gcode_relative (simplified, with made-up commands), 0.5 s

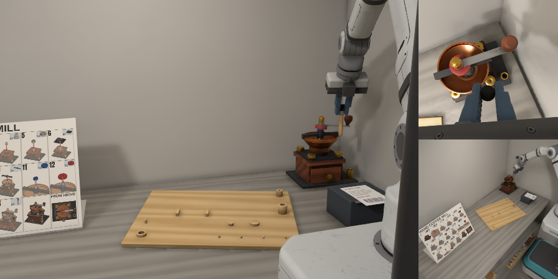R 701 -237 242, 39 -13 -91, -33 -94 -1, 16. Base. Camera -391 449 488, 94 -23 -26, -25 -97 -3

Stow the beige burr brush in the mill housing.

G91 G1 X7.6 Y-39.8 Z-87.3 A-0.6 B-1.1 C2.1 S8.7
